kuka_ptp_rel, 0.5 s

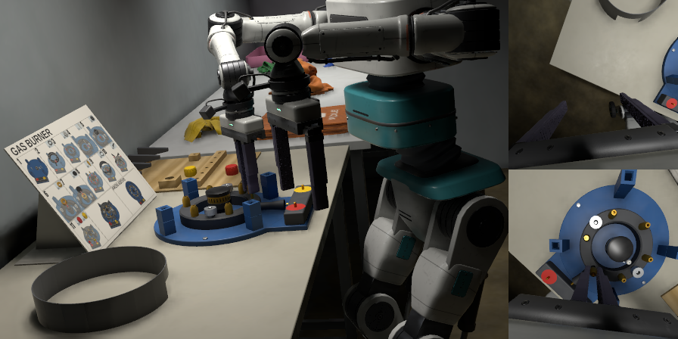R joints 97 12 -105 94 -83 76 69, 426 -3 76, 0 0 -100, 18 -98 0, 16. L joints 114 69 -108 96 -81 93 -151, 449 410 177, 0 0 -100, 5 -100 0, 128. Torso joints 344. Base. Camera 867 1586 587, -26 -92 -28, -94 31 -14

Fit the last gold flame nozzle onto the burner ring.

R: PTP_REL {A1 -2.06, A2 -0.41, A3 -1.45, A4 -0.54, A5 -2.00, A6 -1.80, A7 0.24}
R: GRIP(0.2)
